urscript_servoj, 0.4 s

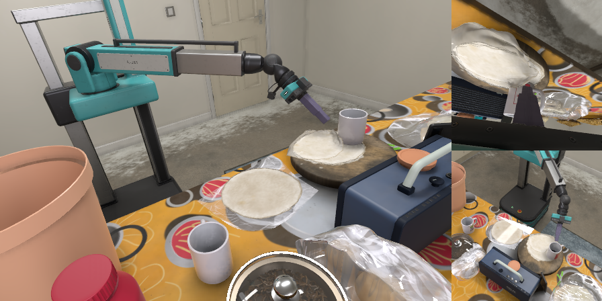R joints -49 84 225 -30 -42 -140, 718 640 841, 69 29 -66, -41 91 -2, 0. Torso joints 582. Camera 1330 -21 1246, -79 35 -50, 47 87 -12
servoj([-0.8610, 1.4588, 0.225, -0.5245, -0.7363, -2.4497])
rq_move(255)
set_torso([0.582])

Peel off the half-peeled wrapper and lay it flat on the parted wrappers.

servoj([-0.9321, 1.4049, 0.238, -0.9846, -0.7957, -1.9649])
rq_move(213)
